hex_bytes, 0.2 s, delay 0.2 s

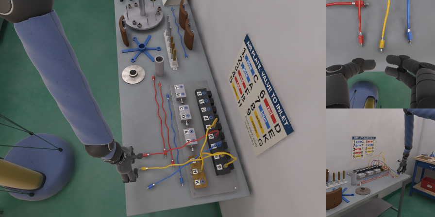R -155 977 213, 15 99 1, 8 0 -100, 21, tips 0 -22 159, 15 21 160, -15 21 160. Base. Camera 1041, -1 88 47, 100 1 0

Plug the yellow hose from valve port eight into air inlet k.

7F78047F6800800800DC9800800800800800800800800800800800800
